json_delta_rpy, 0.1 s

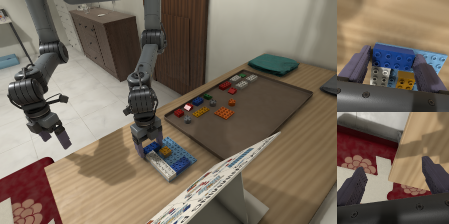R 483 -180 79, 0 0 -100, 50 87 -1, 94. L 524 153 27, 0 0 -100, -56 83 0, 73. Base. Camera 1018 210 560, -79 3 -61, 10 99 -7

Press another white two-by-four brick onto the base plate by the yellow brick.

{"left": {"position": {"x": -1.0, "y": -0.1, "z": 11.1}}}
